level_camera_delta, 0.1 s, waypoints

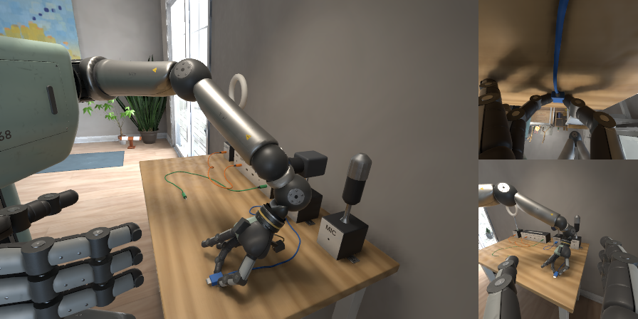R -144 153 193, 64 7 77, 77 -4 -63, 126, tips 0 -75 145, 23 74 147, 0 74 147, -23 74 147. L -13 409 377, -59 78 -20, 33 1 -95, 13, tips 0 16 143, 23 -96 135, 0 -15 145, -23 -86 142. Base. Camera 426, 2 35 93, 100 -6 0

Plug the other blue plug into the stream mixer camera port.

R501500500500500500500 L500490500498500500487t500463475i500507505m500550458r500497498 B499500500
